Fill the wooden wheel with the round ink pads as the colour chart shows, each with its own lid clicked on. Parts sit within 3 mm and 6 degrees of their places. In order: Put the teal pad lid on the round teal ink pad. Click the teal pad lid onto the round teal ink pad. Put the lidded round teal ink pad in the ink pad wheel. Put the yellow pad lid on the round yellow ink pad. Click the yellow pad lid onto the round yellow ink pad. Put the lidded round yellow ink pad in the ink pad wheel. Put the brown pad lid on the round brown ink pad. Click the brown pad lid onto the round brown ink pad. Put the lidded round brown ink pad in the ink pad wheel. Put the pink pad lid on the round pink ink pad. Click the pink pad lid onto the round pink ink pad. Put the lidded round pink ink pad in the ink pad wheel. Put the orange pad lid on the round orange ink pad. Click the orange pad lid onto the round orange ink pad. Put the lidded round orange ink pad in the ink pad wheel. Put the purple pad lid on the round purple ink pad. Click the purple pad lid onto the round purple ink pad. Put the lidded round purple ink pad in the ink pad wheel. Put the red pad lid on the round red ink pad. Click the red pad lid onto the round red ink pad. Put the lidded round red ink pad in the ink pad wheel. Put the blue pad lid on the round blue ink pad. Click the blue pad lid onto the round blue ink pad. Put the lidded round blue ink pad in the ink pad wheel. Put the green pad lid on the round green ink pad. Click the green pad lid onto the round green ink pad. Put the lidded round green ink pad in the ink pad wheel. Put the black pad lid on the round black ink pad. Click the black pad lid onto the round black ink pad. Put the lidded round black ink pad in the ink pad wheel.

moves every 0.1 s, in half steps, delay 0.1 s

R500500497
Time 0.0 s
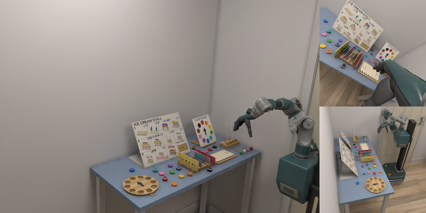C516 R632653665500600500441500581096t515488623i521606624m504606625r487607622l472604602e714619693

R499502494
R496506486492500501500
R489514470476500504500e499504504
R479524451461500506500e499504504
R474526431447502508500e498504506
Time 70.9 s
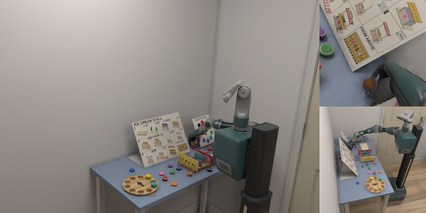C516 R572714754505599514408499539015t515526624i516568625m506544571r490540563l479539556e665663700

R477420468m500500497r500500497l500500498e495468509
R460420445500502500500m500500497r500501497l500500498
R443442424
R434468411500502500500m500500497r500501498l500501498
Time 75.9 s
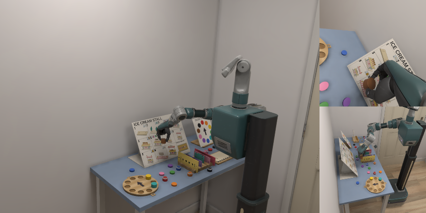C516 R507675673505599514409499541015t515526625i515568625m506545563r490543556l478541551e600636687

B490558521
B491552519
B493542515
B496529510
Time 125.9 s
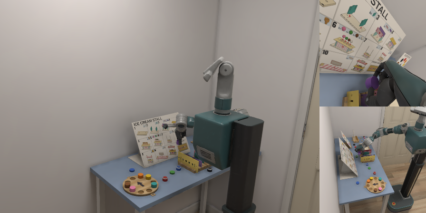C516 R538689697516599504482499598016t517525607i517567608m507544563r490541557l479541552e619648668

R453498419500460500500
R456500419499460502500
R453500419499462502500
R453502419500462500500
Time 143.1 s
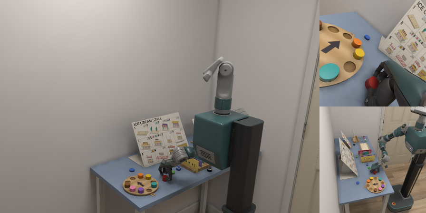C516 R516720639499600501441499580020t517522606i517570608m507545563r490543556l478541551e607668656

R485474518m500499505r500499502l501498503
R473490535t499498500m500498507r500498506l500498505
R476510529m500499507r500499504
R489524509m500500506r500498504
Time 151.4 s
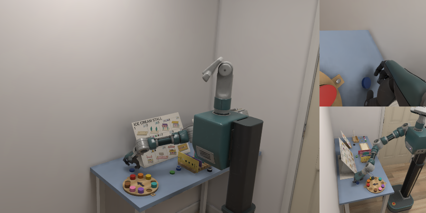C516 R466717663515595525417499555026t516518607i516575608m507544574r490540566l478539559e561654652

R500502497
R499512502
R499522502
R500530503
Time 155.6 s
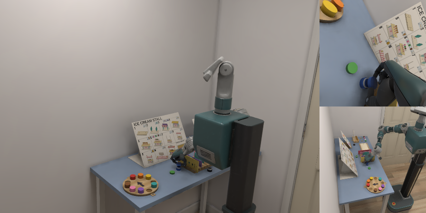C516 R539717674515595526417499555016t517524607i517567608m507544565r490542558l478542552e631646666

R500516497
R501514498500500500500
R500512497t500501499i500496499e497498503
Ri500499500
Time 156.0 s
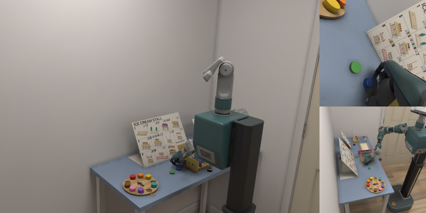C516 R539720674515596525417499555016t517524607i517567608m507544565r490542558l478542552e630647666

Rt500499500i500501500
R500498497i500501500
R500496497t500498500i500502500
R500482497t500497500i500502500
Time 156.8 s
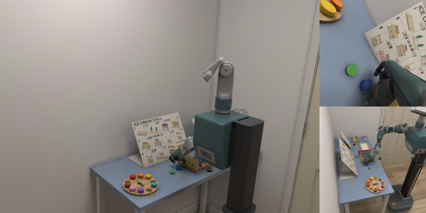C516 R535717676515596525417499555026t516518607i516575608m507543569r490542560l478541555e627646667

R486522507m500500504r500498504
R500538497m500500503r500498504l500500502
R504552495r500498503
R506552499t503499501
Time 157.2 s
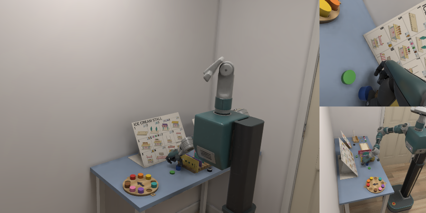C516 R533719677515596525416498555024t511520605i516575608m507544574r490540565l478541557e625648667

R507546504t506497502l501500501
R505520507t508496502l501498502
R506496505t510495503e513488503
R505486504t510495503l500499501
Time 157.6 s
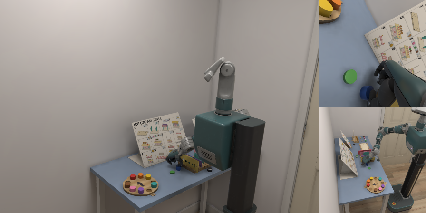C516 R533719677516596524417500555025t514520606i516575608m507544574r490540566l478539559e625647667

R507484495t508496502
R522486480
R540490468t498501499l501500500
R533496476t495502499
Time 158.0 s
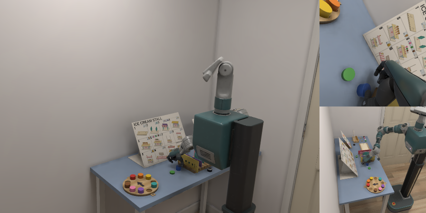C516 R537717675515596525417499555028t521516607i516575608m507544574r490540566l478539559e629645667

R515500489
hold
hold
hold
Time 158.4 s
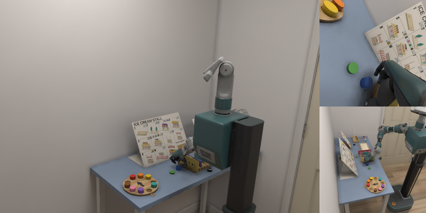C516 R539717674515596525417499555027t517518607i516575608m507544574r490540566l479539559e631645666

hold
R500510497
R498522496
R498528496
R500522497t500503500i501497500
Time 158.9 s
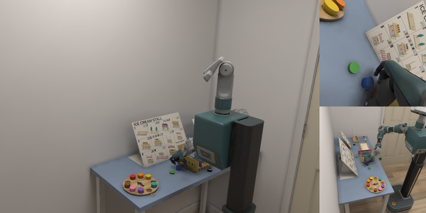C516 R539720673515596525417499555027t517518607i516575608m507544574r490540566l479539559e630647666

R500514497t500509500i501491500
Rt501512500i502488500
Ri502488500
Rt500499500i500499499
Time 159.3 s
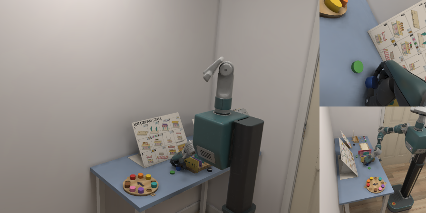C516 R539722673515596525417499555016t517525607i517568609m507544574r490540566l479539559e630648665

Rt499498498i500496497m500500499r500500499l500500499
R500500497t500503497i501494495m500500497r500500497l500500497
R497490495t500505497
R493478486t501508498i501492498m500500497r500500497l501500497
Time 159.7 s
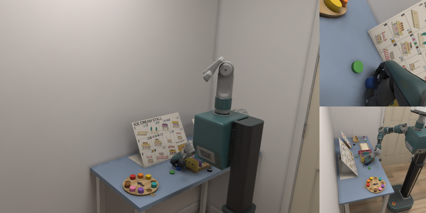C516 R539722673515596525417499555016t517524606i518566607m507544572r490540564l479539557e630648666

R480472471500498500500m500500497r500500497l501501498
R470472452500496500500m500500497l501501498e471506507
R457476433500494500500m500500497r500500497l500500498e454516506
R447478420500494500500e439526501
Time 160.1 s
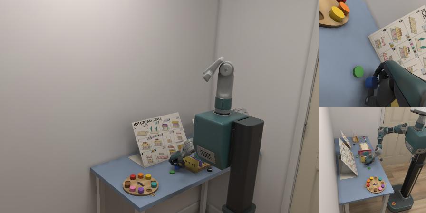C516 R535717667515596525416499554015t517525607i517567608m507544568r490540561l479540555e624649667

R442482413500494500500i502491496m500500497r500501497l500500498e430534496
R442484413501494498500e424536491
R444486411501492498500m500500497r500501498l500501498e421536486
R442488410500492500500e417534481
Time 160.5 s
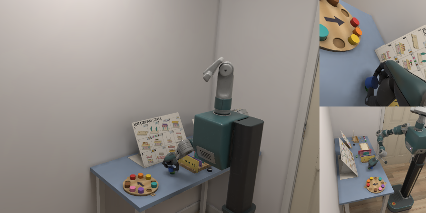C516 R525714652514596526414499551015t517525607i518567608m507544565r490541558l479540553e613655666

R442490410500494500500e417534475
R444490411500494500500m500501499r499501499l500501499e415532471
R444492411500494500500e414530465
R442492413500492500500e416526461
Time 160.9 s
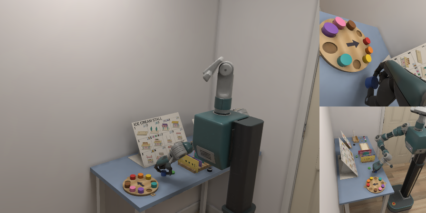C516 R511711632512596527411499546016t517525607i518567608m507544563r490541556l478541551e591663659

R442494413500492500500r500502499e417522456
R445496415500494500500e422520453
R454498428500496500500e433516455
R463500441500496500500e448512462
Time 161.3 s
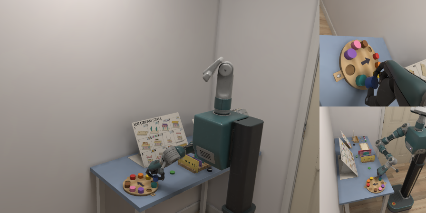C516 R501710617512596527409499542016t517525607i518567608m507545563r490543556l478542551e578667652

R475506458e468508473
R483508473500498500500
R493506486
R497502495
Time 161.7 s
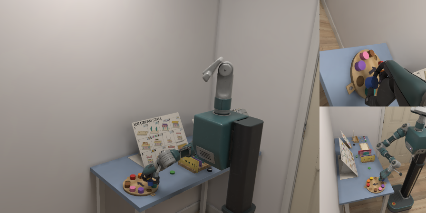C516 R495711607511595527408499540016t517525607i518567608m507545563r490543556l478542551e570669646

hold
hold
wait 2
R498508496
R497516495
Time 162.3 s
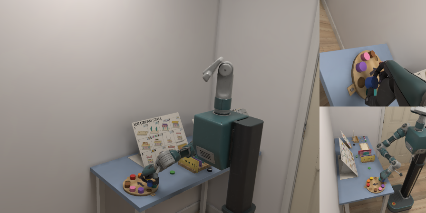C516 R495711607511596527408499540016t517525607i518567608m507545563r490543556l478542551e570669645

R497524495
R498526496
R500526497
R500522497
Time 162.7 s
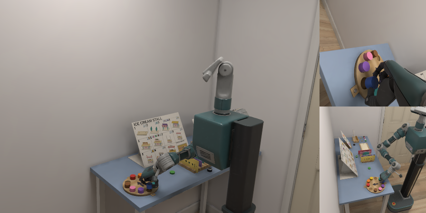C516 R494716606511596527408499540016t517525607i518567608m507545563r490543556l478542551e571671644

R500520497
R500520497
hold
hold
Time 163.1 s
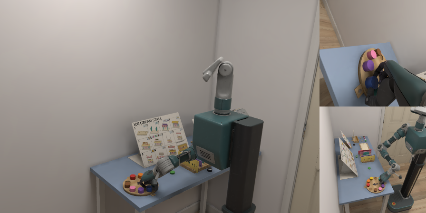C516 R494720606511595528408499540016t517525607i518567608m507545563r490543556l478542551e572672643

hold
Rt500505498i500493498
R500498500t500502499i500498499
Rt500499500i500501500
R500496500t500498500
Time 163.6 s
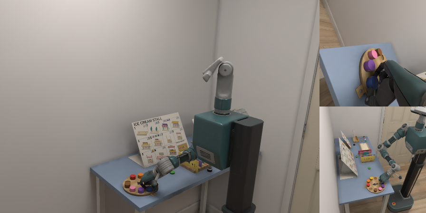C516 R494720607511596527408499540016t517525607i517568608m507545563r490543556l478542551e572672643

R503486503t499497500i500501500
R508476509t499497500i500502500
R521474531497502503500t499495500i499506499m500500502r500499501l500499501e526484535
R536478551493504505500t499495500i499507499m500499506r500499502l501497503e550480549
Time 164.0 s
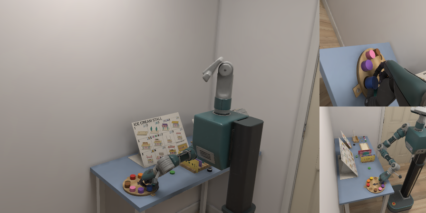C516 R495717608511596527408499540021t516521607i517570608m507545563r490543556l478542551e574670646

R551484576489506507500t500498499i499505499m500498507r500498506l500499504e581476559
R561488590488508505500i500502500m500499507r500499504l501499503e602474562
R564494598486510507500m500500505r500497504l501500505e613468558
R566496596486510507500m500501504r500499505e618462549
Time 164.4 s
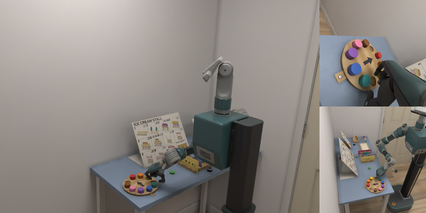C516 R506714624508598520410498544026t516518606i516576607m507543571r490541561l478540555e593665658

R566498596486510507500l500500504e619456539
R564500595486508507500r500501503e615452531
R562504594486508507500e610450521
R559506591488508508500e601450514
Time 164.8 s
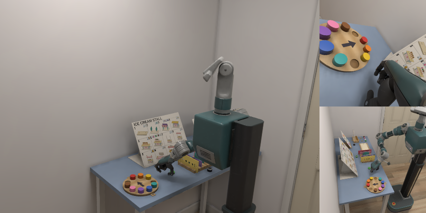C516 R519714644504599509413499550027t516518606i517576608m507544574r490540565l478539559e616655665

R552508578489508507500
R541508563491506505500
R528510541495504503500
R518512525497504503500
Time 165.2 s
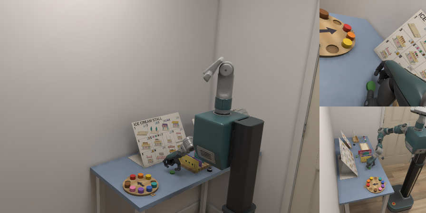C516 R528716659500600502416499554027t516518606i517576608m507544574r490540566l478539559e630648665

R509508511499502502500
hold
hold
hold
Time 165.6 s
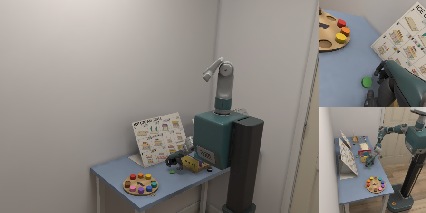C516 R530717662499600501417499555027t516518606i517576608m507544574r490540566l478539559e631648665

R494510495
R490524494
R488532493
R493530496
R497524497
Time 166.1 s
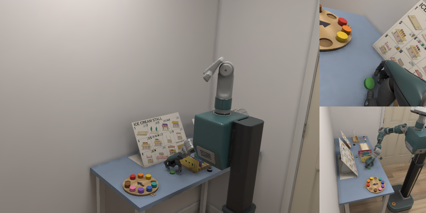C516 R528722661499600501417499555027t516518606i517576608m507544574r490540566l478539559e629651664

R500518497t500502500i500497500
R500512497t501507500i501492500
Rt501511500i501488500
Ri501488500
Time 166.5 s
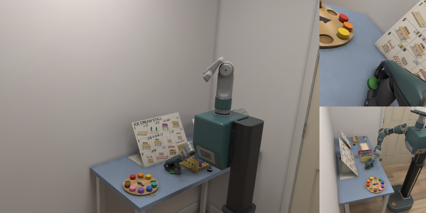C516 R528725661498600501417498555020t517522606i517571607m507544574r490540566l478539559e628653664

Rt500503501i500497501
Rt499498499i500499499m500500499
R503504497t500501498i501496497m500500497r500500497l501500497
R503492497t500504498i501494497
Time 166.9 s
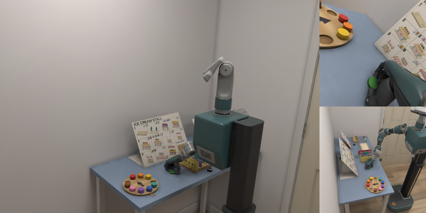C516 R528725661498600501417498555018t516523606i517568607m507544573r490540566l478539559e628653664

R503474497501498498500m500500497r500500497
R502450501500490500500t500507498i501492498m500500497r500500497l501500498e510464516
R503432505500482500500i501491498m500500497l501500498
R509414518500472500500t501507498m500500497r500500497l500500498
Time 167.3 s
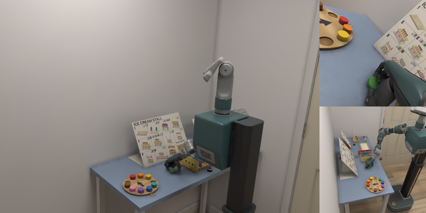C516 R528719662499600501414499551016t517525606i517568607m507544569r490540561l479539556e630647666

R515404528500468500500m500500497r500500497l500500498
R523406550498466499500
R530418567498464499500m500500497r500501498l500501498
R536438582498464499500
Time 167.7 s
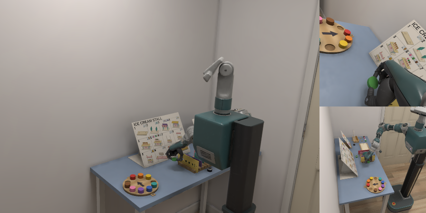C516 R532701670499600501405499531016t517525607i517567608m507544566r490540559l479540553e638632669

R541456589499464502500
R544474594499464502500m500501498r499501499l500501499
R545486600499464502500
R545498600500464500500
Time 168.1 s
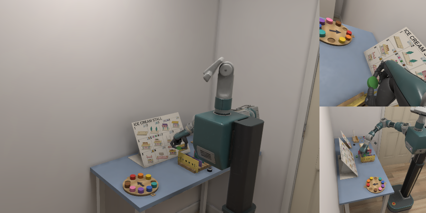C516 R541693689499600500400499507016t517525607i517567608m507545563r490541557l478541552e643625668

R543506598500464500500t500506497i502491496r500501499l500501499
R543518596500464500500e463516513
R541530594502464501500
R536548585502464501500
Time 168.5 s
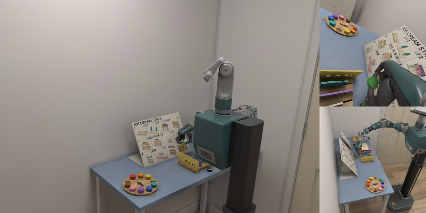C516 R550695710499600499402499483017t518525607i518567608m507545562r490542556l478542551e636628670

R532564571502466501500
R521568546502472501500
R515564526503478500500
R508550509501482498500
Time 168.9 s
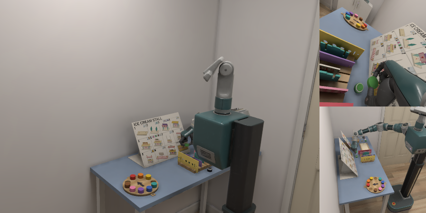C516 R555708723498600499408498462017t518525607i518567608m507545562r490542556l478542551e622637672

R503532503501488498500
R500514500
hold
hold
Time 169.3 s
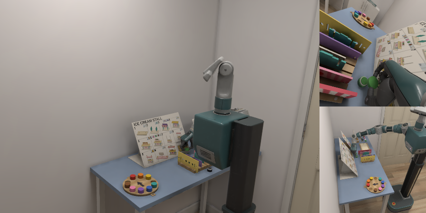C516 R556714724499600499411498455017t518525607i518567608m507545562r490542556l478542551e616639672

R501498496
hold
R499500494
R500508484
R501516474
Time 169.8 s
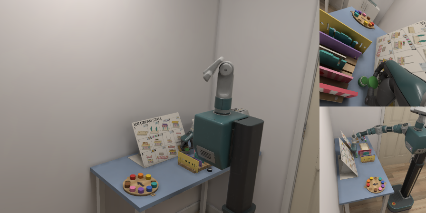C516 R556714724499600499410499455017t518525607i518567608m507545562r490542556l478542551e616639672

R502520476
R501520483
R501518490
R499516494
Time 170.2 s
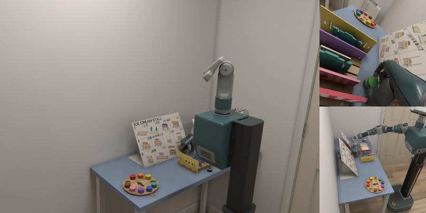C516 R556719720499600499410499455017t518525607i518567608m507545562r490542556l478542551e619641671

R500512497
R500512497t499505498i501493497r500501500
Rt500502499i500497499
Rt500499500i500501500r500499500
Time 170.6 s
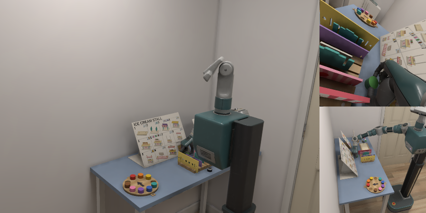C516 R556722720499600499410498455016t517525606i518568608m507545562r490543556l478542551e617643671

R501498496t500498500r500499500
R501494496t500497500i500502500
R501480496t500497500i500502500e506486505
R497468495t499494501i499507500m500499502r500500501l500499501
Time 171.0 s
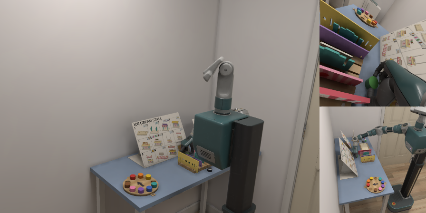C516 R556721720499600499410499455021t518522606i517570608m507545562r490542556l478542551e619642671

R477472484t499496500i499506500m500499506r500498503
R459490474r500499506l501498505
R465508479m500500506r500499504l501499503
R485522490m500500506r500500503l501499506
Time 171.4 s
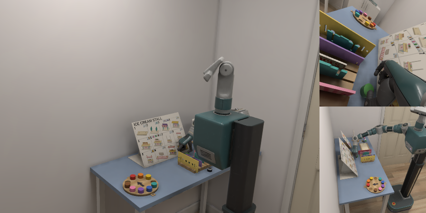C516 R550718717499600499411499455027t517518606i517576608m507544569r490540561l478540555e619640672

R500538497i500499499r500500502l500499504
R501552496m500500503r500500502l500499504
R501554493r500500502
R501548493r500500502
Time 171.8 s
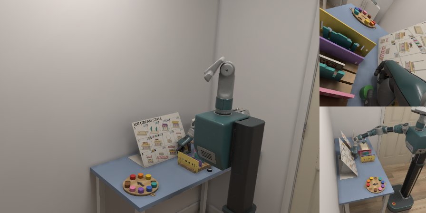C516 R551719718499600501410499457024t517520605i517575607m507544574r490540563l478539559e617642671

R501524493r500500502
R499500492t500497502r500500502
R499488492t500496502e514490502
R504484495t499497502
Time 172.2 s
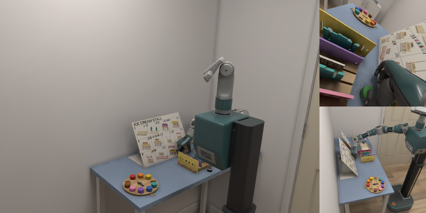C516 R550719717500600500410500455026t517518606i517575607m507544574r490540566l478539559e618641672

R523484506
R541490513t500501500
R535496511
R516498503
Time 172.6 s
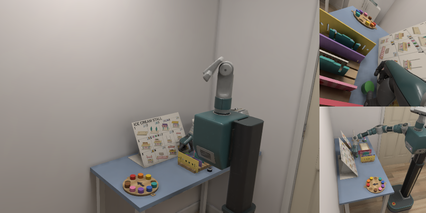C516 R556717720499600500410499456027t517517607i517575607m507544574r490540566l478539559e620640672

Rt500501499
hold
hold
hold
R500510497
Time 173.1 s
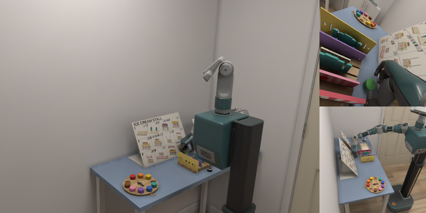C516 R556717720499600499410499455026t517518606i517575607m507544574r490540566l478539559e620640672

R498520499
R498524499
R498518499t500502500i500498500
R500512497t501508500i501492500
